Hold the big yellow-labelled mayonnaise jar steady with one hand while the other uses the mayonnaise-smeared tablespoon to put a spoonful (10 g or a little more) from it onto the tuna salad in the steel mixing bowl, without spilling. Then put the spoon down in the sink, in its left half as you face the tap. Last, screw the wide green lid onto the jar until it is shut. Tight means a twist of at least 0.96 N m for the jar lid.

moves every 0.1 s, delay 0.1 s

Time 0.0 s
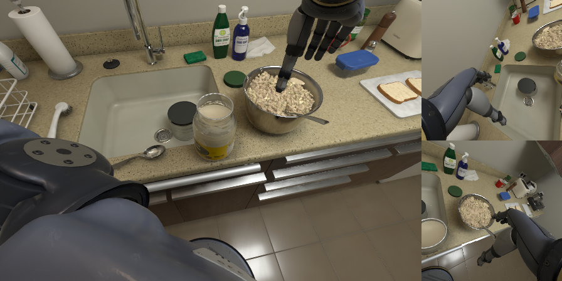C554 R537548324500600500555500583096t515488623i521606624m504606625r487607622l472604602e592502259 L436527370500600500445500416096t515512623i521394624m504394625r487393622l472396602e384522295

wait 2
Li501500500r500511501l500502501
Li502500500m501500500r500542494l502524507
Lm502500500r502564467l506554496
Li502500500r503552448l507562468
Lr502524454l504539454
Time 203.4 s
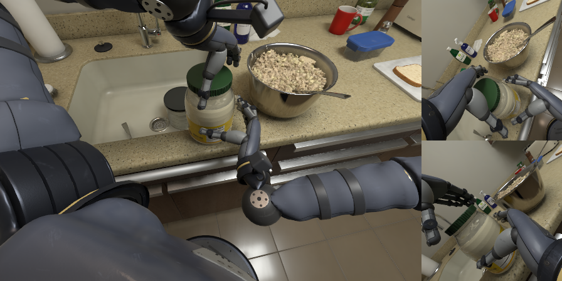C554 R508584328430510571570490571096t515480619i522614620m504615620r488614617l472613596e596557274 L505562330500600499455499411096t514532612i521375611m504373611r488373608l471379589e415516331

R506494495498500500500t500491491i499504494m500510492r500509493 L500497501t501502497m500499499
R505491495497501500500i500500498l499504495 L498499503500499500500
R503488496496501499500t500498497l499503496e502478500 L496500505e498502499
R502485498495500499500e499469501 L495500507500498500500e495504499
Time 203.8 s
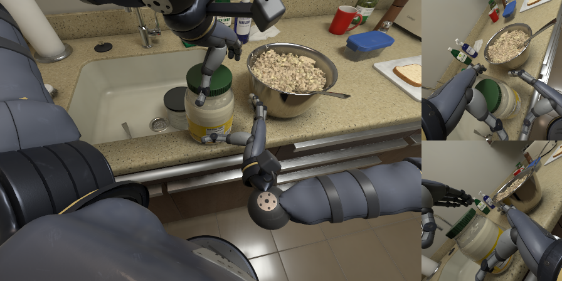C554 R510582326431512571571492570096t515464607i521629608m504629609r487630605l470623586e599554273 L505561331500600499455499411096t515536606i521371608m504370608r488369604l470377585e415516331

R501484499495500500500e501471499 L494500509500498500500
R502485499495500500500e498471498 L494500509501498500500
R502486498495500499500e499471497 L494500509501497500500
R501488498495501499500e497474498 L495500508
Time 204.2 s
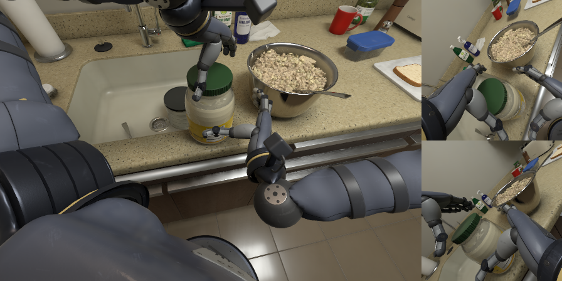C554 R511575325431518570571497571096t515464606i521630607m504630608r487631605l470623585e599542272 L503561335500600499458500409096t515536606i521371608m504370608r488369604l470376585e413518330

R501491499e497479498 L496500506
R501493499498500500500e498482497 L498500504500499500500
R501497499
hold
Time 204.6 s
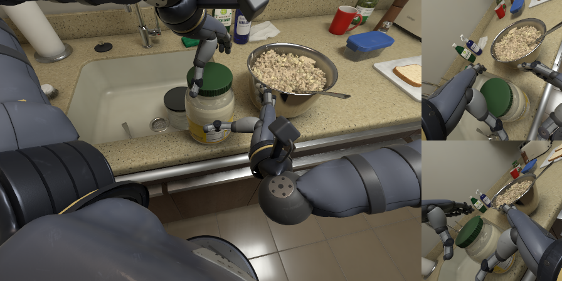C554 R512572325432522569571500570096t515464606i521630607m504630608r487631605l470623585e598532271 L501561337500600500460500408096t515536606i521371608m504370608r488369604l470376585e411520330

hold
hold
hold
hold
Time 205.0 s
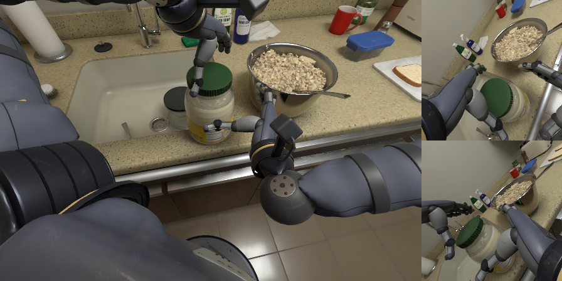C554 R512571325431522569571500570096t515464606i521630607m504630608r487631605l470623585e597531271 L501561338500600500460500408096t515536606i521371608m504370608r488369604l470376585e411520330

R500500501
R500500502
hold
hold
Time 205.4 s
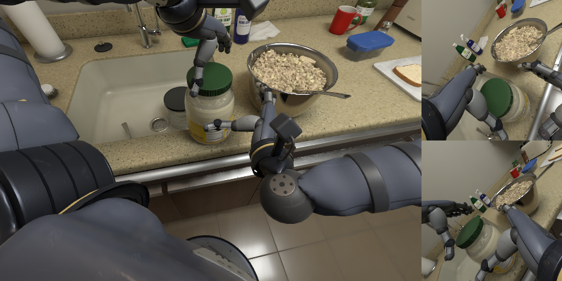C554 R512571325431522569571500570096t515464606i521630607m504630608r487631605l470623585e597532271 L501561337500600500460500408096t515536606i521371608m504370608r488369604l470376585e411520330

hold
hold
hold
hold
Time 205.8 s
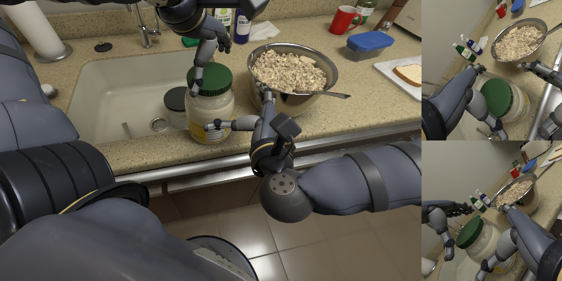C554 R512571325431522569571500570096t515464606i521630607m504630608r487631605l470623585e597532271 L501561337500600500460500408096t515536606i521371608m504370608r488369604l470376585e411520330

hold
hold
hold
hold
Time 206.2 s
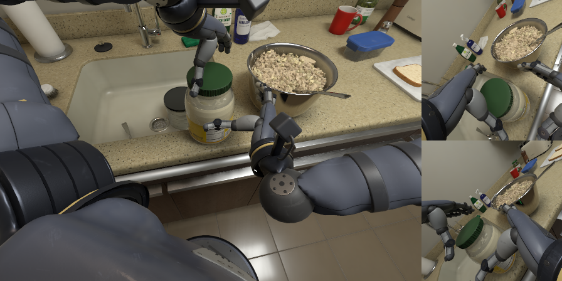C554 R511571325431522569571500570096t515464606i521630607m504630608r487631605l470623585e597532271 L501561337500600500460500408096t515536606i521371608m504370608r488369604l470376585e411520330

hold
hold
hold
hold
